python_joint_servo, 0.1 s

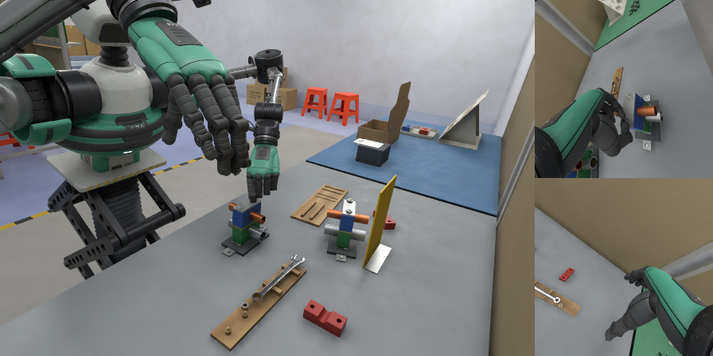R joints 114 43 -67 81 -109 92 -146, 631 -228 359, 0 0 -100, 100 0 0, 96, tips 15 -12 123, 21 106 124, 4 106 125, -13 107 122, -28 104 102. L joints 125 52 -119 116 98 -38 -1, 488 78 109, 1 1 -100, -49 87 0, 2, tips 18 -34 106, 18 -58 109, 7 -45 64, -10 -42 57, -22 -42 52. Torso joints 172. Base. Camera 889 -472 483, -51 76 -42, 81 58 6
right.servo_j([1.990, 0.753, -1.165, 1.413, -1.904, 1.605, -2.555])
right.gripper.move(0.096)
right.move_thumb(0.015, -0.012, 0.123)
right.move_index(0.021, 0.106, 0.124)
right.move_middle(0.004, 0.106, 0.125)
right.move_ring(-0.013, 0.107, 0.122)
right.move_little(-0.028, 0.104, 0.102)
left.servo_j([2.186, 0.905, -2.069, 2.029, 1.706, -0.662, -0.012])
left.gripper.move(0.002)
left.move_thumb(0.018, -0.034, 0.106)
left.move_index(0.018, -0.058, 0.109)
left.move_middle(0.007, -0.045, 0.064)
left.move_ring(-0.010, -0.042, 0.057)
left.move_little(-0.022, -0.042, 0.052)
torso.move(0.172)
base.move(0.000, 0.000, 0.000)

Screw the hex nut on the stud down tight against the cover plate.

right.servo_j([1.991, 0.754, -1.165, 1.413, -1.903, 1.606, -2.556])
left.servo_j([1.949, 0.895, -1.811, 1.871, 1.979, -0.872, -0.608])
left.gripper.move(0.000)
left.move_thumb(0.019, -0.041, 0.102)
left.move_index(0.020, -0.048, 0.103)
left.move_ring(-0.011, -0.043, 0.056)
left.move_little(-0.021, -0.041, 0.052)
